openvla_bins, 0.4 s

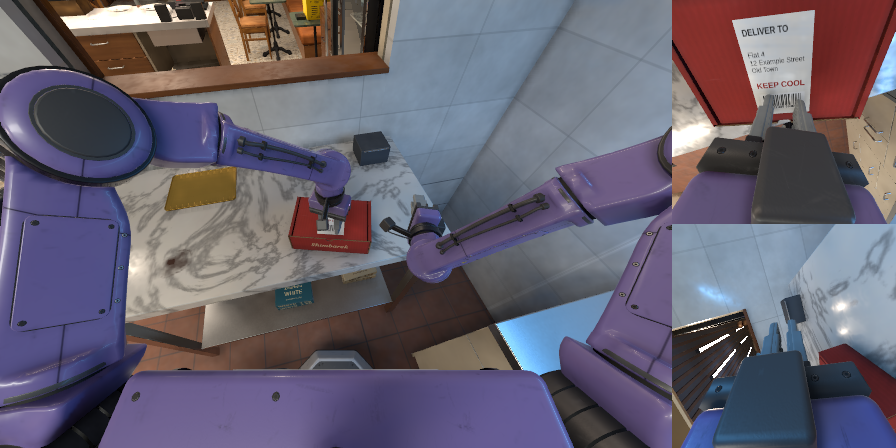R 219 -58 600, 16 -63 76, -4 76 65, 12. L -14 6 634, 0 57 82, 94 28 -20, 30. Base. Head 0 55. Camera 612, 0 -57 -82

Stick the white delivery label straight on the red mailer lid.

128 128 128 128 128 128 34 128 128 128 128 128 128 82 128 128 128 128 128
